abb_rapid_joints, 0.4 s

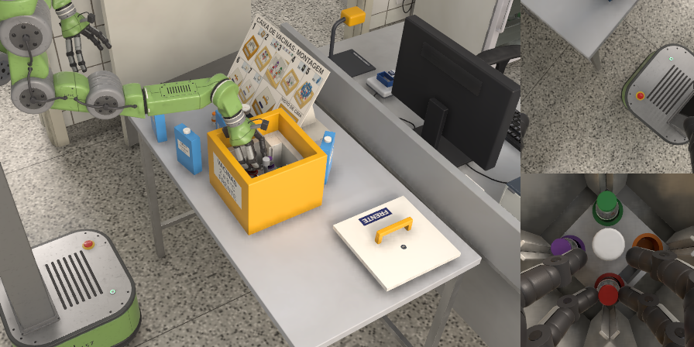R joints 15 -7 67 29 10 -81 147, 583 -386 123, 28 -29 -91, -72 -69 0, 29, tips 18 -22 147, 18 22 146, -18 16 149, -18 -15 149. L joints 29 -41 41 123 137 158 134, 318 213 228, 24 -32 -92, -78 -62 1, 126, tips 18 74 147, 18 -74 147, -18 -74 147, -18 74 147. Torso joints 792. Base. Camera -122 -1559 1355, 38 62 -68, 86 -51 1
T_ROB_R: MoveAbsJ [14.9,-7.3,66.7,29.2,9.9,-80.8,147.0], vmax, fine, tool0;
T_ROB_R: g_MoveTo 28.5;
T_ROB_R: Set_thumb [18.4,-22.3,146.5];
T_ROB_R: Set_index [18.4,22.2,146.3];
T_ROB_R: Set_middle [-18.4,16.3,149.0];
T_ROB_R: Set_ring [-18.4,-15.4,148.7];
T_ROB_L: MoveAbsJ [28.6,-41.2,40.8,123.3,136.9,158.4,134.0], vmax, fine, tool0;
T_ROB_L: g_MoveTo 126.1;
T_ROB_L: Set_thumb [18.4,74.0,146.6];
T_ROB_L: Set_index [18.4,-74.1,146.5];
T_ROB_L: Set_middle [-18.4,-74.1,146.5];
T_ROB_L: Set_ring [-18.4,74.1,146.5];
Set_torso [792.4];
Set_base [0.0,0.0,0.0];

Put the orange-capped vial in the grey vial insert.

T_ROB_R: MoveAbsJ [14.9,-8.7,70.5,30.1,11.7,-84.9,147.8], vmax, fine, tool0;
T_ROB_R: g_MoveTo 24.5;
T_ROB_R: Set_thumb [18.4,-20.1,146.5];
T_ROB_R: Set_index [18.4,19.9,146.3];
T_ROB_R: Set_middle [-18.4,22.0,147.0];
T_ROB_R: Set_ring [-18.4,-22.1,146.7];
Set_base [-0.1,0.1,0.0];
